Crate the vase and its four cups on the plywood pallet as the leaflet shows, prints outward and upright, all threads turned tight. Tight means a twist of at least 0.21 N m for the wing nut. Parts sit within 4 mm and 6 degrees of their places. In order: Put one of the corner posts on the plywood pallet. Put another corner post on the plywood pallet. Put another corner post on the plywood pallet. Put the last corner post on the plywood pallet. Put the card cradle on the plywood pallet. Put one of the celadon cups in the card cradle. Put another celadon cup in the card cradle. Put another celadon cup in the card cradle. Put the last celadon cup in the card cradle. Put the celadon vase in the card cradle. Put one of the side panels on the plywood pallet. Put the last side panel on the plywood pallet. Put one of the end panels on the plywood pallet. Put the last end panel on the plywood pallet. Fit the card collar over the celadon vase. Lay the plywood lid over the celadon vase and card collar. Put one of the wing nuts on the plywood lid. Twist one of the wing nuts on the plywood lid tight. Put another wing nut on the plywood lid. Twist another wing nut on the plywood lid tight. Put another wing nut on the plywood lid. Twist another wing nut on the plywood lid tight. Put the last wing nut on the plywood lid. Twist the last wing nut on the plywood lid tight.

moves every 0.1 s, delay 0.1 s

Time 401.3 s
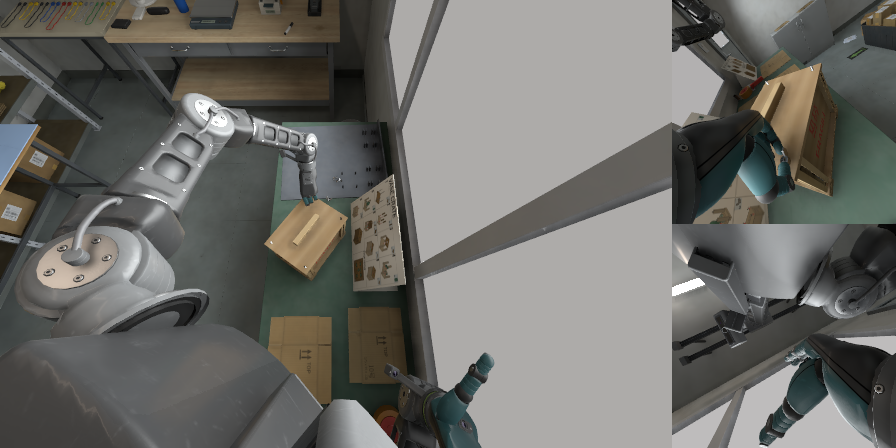C568 R548579224532429562469430436096t515488623i521606624m504606625r487607622e511636127 L474704356500600504489496599005t517467607i518438608m506456574r490460566e434591335 E545569

L500500500500496500500
L500499500500476500500
L500498501499453500500t500500499
L499496502499440500500
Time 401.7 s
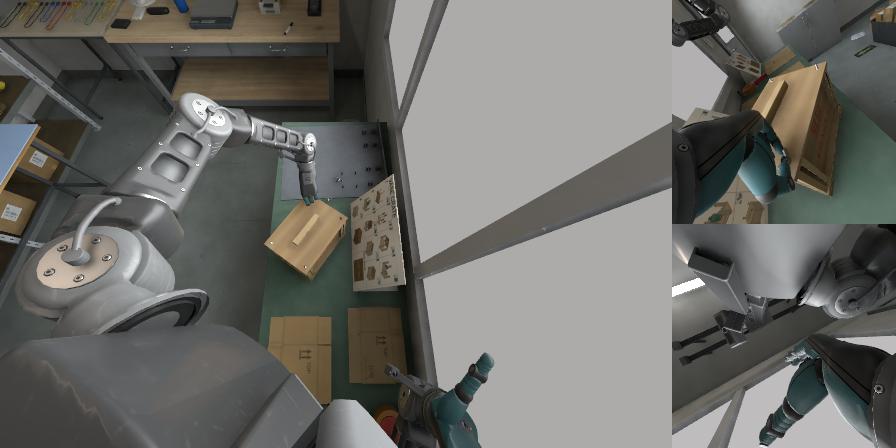C568 R548579224532429562469430436096t515488623i521606624m504606625r487607622e511636127 L474704356499600504477496597005t517467607i518438608m506456574r490460566e431591335 E545569

L499495501499437500500t501501500
L500493501500437500500
L499493501500437500500
L499494500500439499500
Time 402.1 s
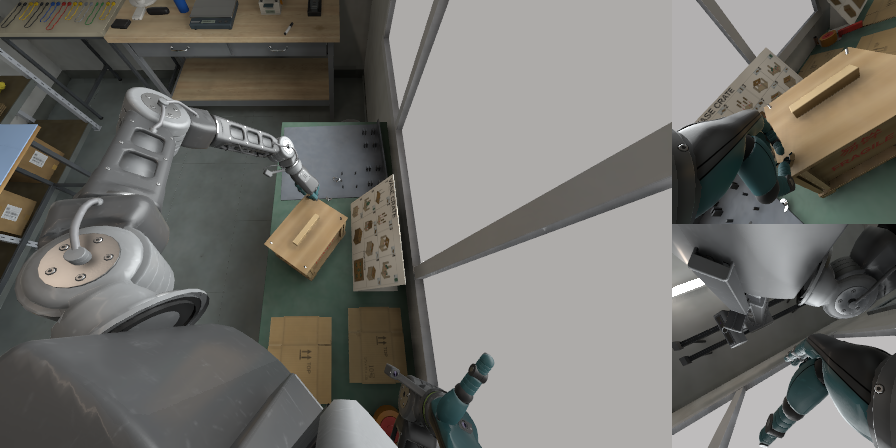C568 R548579224532429562469430436096t515488623i521606624m504606625r487607622e511636127 L474702357496600501406496535006t517468606i518439608m506456574r490460566e408584331 E545569

L500496499500441499500
L501497499500442499500e502480504
L502497501500441499500e507487505
L498500500500440501500e499505499
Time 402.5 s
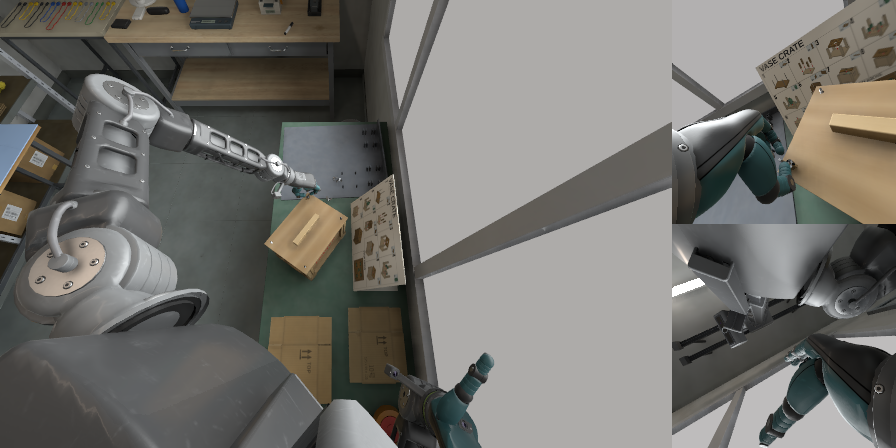C568 R548579224532429562469430436096t515488623i521606624m504606625r487607622e511636127 L474700357498600498412497453006t518468606i518439608m506456574r490460566e406577331 E545569

L496502498499438502500e498521496
L496502497499437502500e506522499
L499501498499437501500
L500501499500438501500
